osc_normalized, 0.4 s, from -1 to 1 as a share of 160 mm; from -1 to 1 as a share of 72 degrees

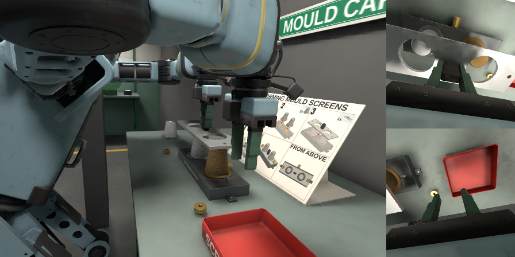R 415 -392 167, 0 0 -100, -1 -100 0, 44. L 451 -96 175, 1 0 -100, -1 -100 0, 32. Base. Camera 187 -752 318, 31 92 -23, 95 -31 4

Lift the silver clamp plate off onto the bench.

[0.000, 0.000, 0.000, 0.000, 0.000, 0.000, 0.20, -0.522, -0.007, -0.008, 0.000, 0.000, 0.000, 1.00, 0.000, 0.000, 0.000]
